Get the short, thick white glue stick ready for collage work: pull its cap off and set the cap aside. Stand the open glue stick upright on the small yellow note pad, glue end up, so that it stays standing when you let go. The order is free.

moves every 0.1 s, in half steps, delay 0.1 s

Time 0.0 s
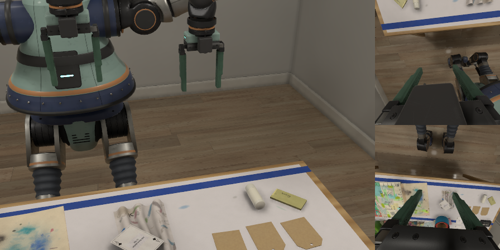C530 R443585443500600500597500522080e374543450 L510607484500600499403499478080e538550549

hold
L501500498
L507502493497498501500
L518508483492494502500e505516508
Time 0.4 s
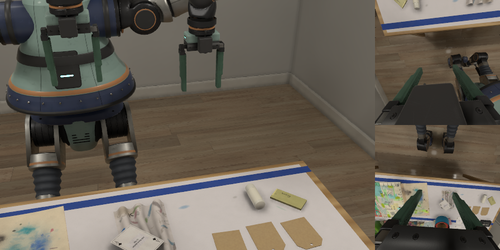C530 R443585443500600500597500522080e374543450 L511607483500600499403499477080e539550549

L532514473486490503500e506526513
L542518463482488503500e508534514
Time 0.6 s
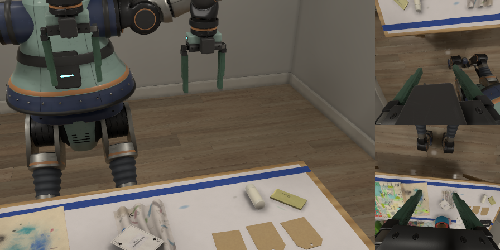C530 R443585443500600500597500522080e374543450 L513608481499600495403497475080e539553551

L552524455478488500500e509542513
L558532449477486499500e510552511
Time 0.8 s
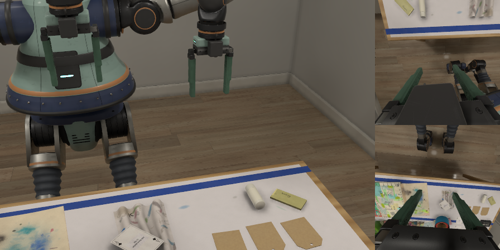C530 R443585443500600500597500522080e374543450 L518610477498599488405494470080e540557552

L561540444475486498500e510564506
L562546440475488498500e509566501
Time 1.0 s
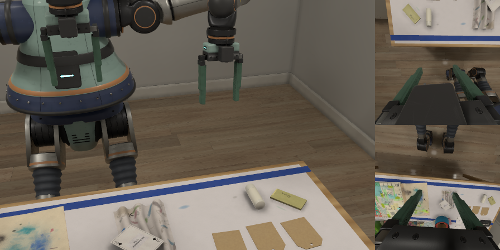C530 R443586443500600500597500522080e374543450 L525614471499598479406492466080e541564553

L558552435476492497500e505566492
Re500502500 L550556432478496493500e505566482
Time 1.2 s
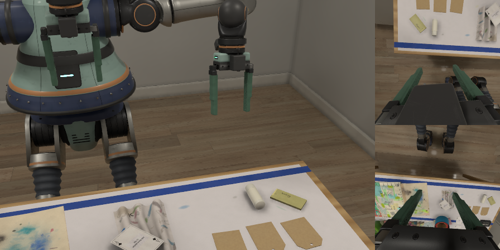C530 R443585443500600500597500522080e374543450 L531619464500595470408489463080e542572552

L539558430480498490500e503560473
L528552426480502487500e500554467
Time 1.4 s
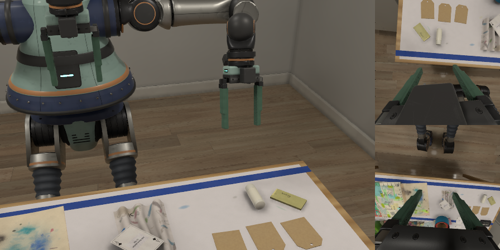C530 R443586443500600500597500522080e374543450 L536626457503593463408488463080e542579549

L518550431482506487500e496550465
L510546433485510486500e496540462
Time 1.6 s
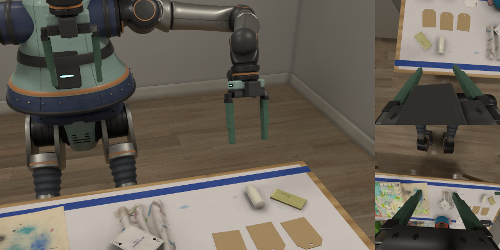C530 R443585443500600500597500522080e374543450 L539632449507590457407490465080e542585545

L502536437488510485500e495534464
L495526445490510486500e495524464
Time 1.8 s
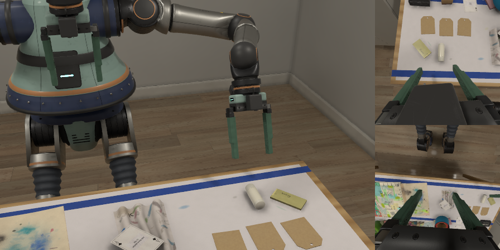C530 R443585443500600500597500522080e374543450 L539636441510588453405494469080e541588540

L493518458492508490500e496516473
L495512471494506491500e497508479
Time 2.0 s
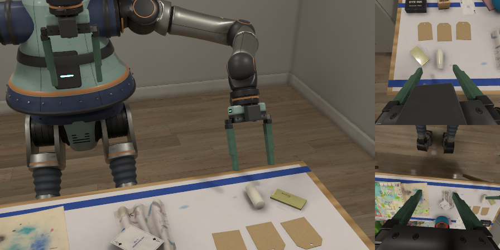C530 R443585443500600500597500522080e374543450 L539639435512585449404497473080e541590537

L496506483e498506489
L497500493498502499500
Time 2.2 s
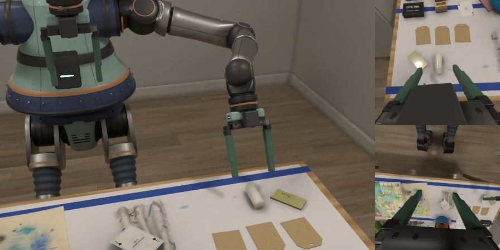C530 R443585443500600500597500522080e374543450 L538640433513584448403500475080e541591536

L500502500
L502500501
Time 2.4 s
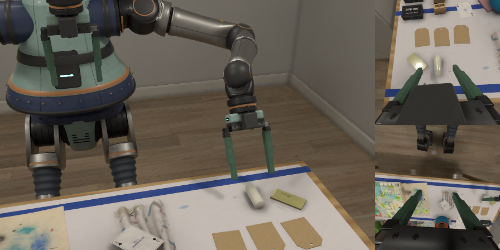C530 R443585443500600500597500522080e374543450 L538640432513584447403500475080e541591536

hold
hold
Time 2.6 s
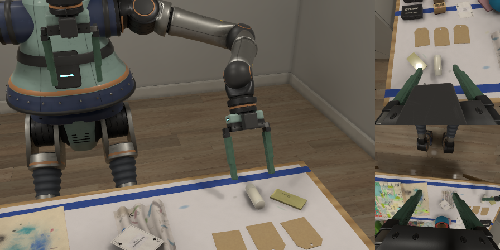C530 R443585443500600500597500522080e374543450 L538640432513584447403500475080e541591536

L500502500500500500473
L500508496
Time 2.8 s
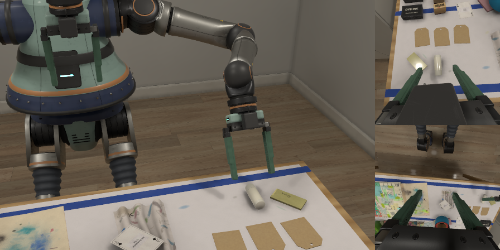C530 R443585443500600500597500522080e374543450 L538640432513584447403500475075e541591536

L502516489
L505528482498502499500
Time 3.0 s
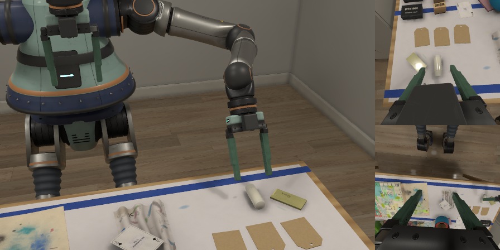C530 R443585443500600500597500522080e374543450 L538642431513584447403500475057e540592535

L503540476498504499500
L505542477501504498500
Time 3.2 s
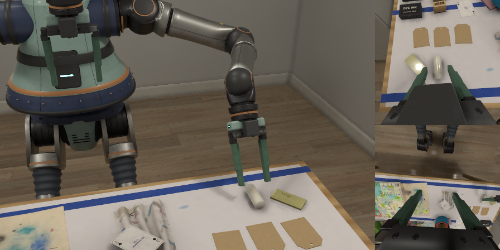C530 R443585443500600500597500522080e374543450 L539646429513584447403500477053e539595533

L504538479
L502526485
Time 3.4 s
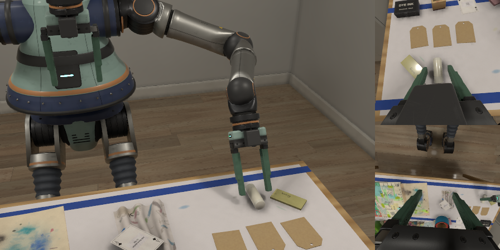C530 R443585443500600500597500522080e374543450 L539650426512584447403500478053e538597530

L502516494
L501508498
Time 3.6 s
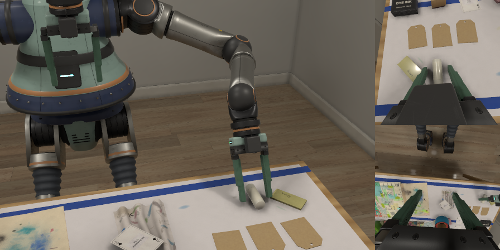C530 R443585443500600500597500522080e374543450 L539652425513584447403501478053e538598529

hold
L500500500
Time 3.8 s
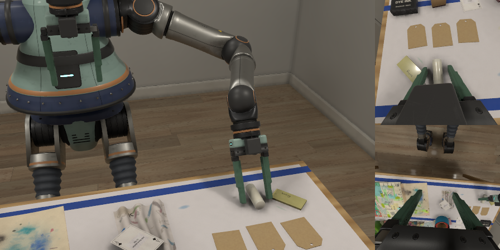C530 R443585443500600500597500522080e374543450 L539653425513584447403501478053e538598529

hold
R500500500500500500470 L500500500500500500460
L500500500500500500460
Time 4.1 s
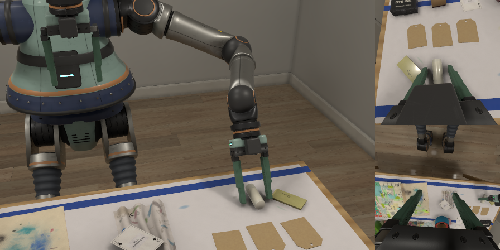C530 R443585443500600500597500522074e374543450 L539653425513584447403501478048e538598529

L500500500500500500460
L500498500500500500461
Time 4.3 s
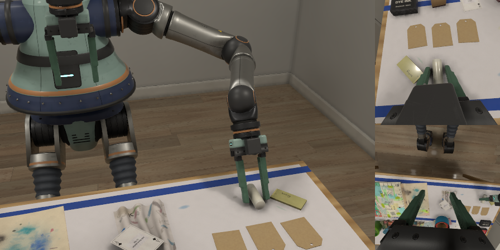C530 R443585443500600500597500522056e374543450 L539653425513584447403501478030e538598529

hold
hold
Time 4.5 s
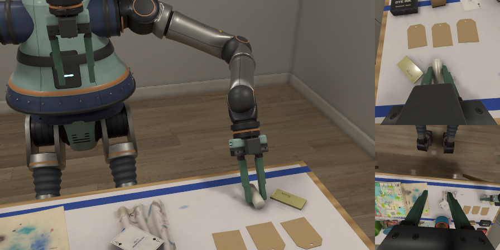C530 R443585443500600500597500522050e374543450 L539652425513584447403501478024e538598529

L500498500
L498486499501498503500
L496474500502494508500
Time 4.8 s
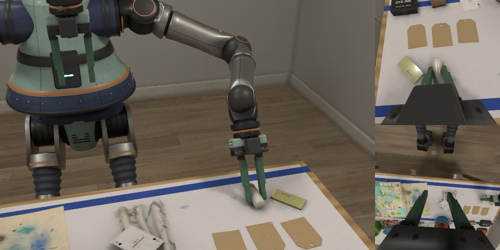C530 R443585443500600500597500522050e374543450 L539652425512584447403500478024e538598529

R505508496502506497500 L493470500506488516500
R513516491504512493500 L489472498511482524500
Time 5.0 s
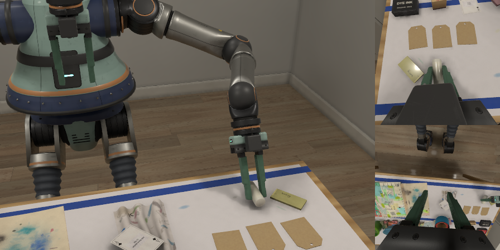C530 R443586443500600501598500522050e374543450 L539649425511585449403497475024e538597528

R520528484507520488500 L485478498513480527500
R527536479511528483500 L484480499512480529500
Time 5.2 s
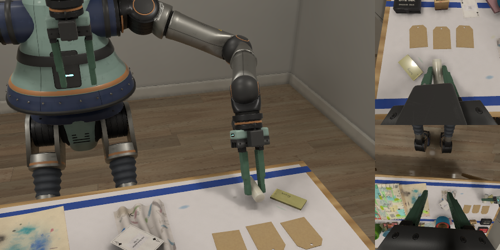C530 R445588442503600503599496516050e373546449 L537646425505588453406488467024e537597525

R530538479512532481500 L482482498511480528500
R529538480510532480500 L478482498511480528500
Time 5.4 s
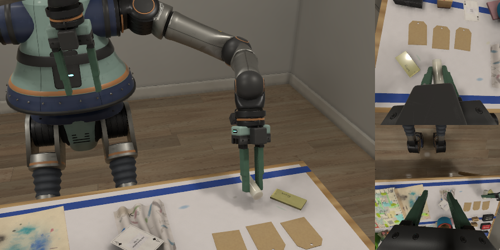C530 R448592440510599507599489504050e373549447 L535644425499590457411480460024e537597522

R527536479510530480500 L475482498512478529500
R527534479510530480500 L473484497513478527500
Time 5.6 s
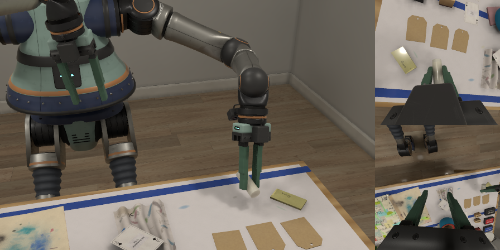C530 R451596438518598509598482492050e371553445 L533642425492592461417472452024e536597520

R529532480512532481500 L469486497513480527500
R527532484512532481500 L468486499512480529500
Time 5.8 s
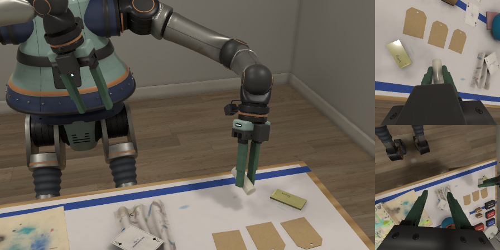C530 R455600436526596510595476480050e369556444 L530640425485592465424467444024e535598517

R527530484510530480500 L464486496511480528500
R527528484510530480500 L463488495512480526500
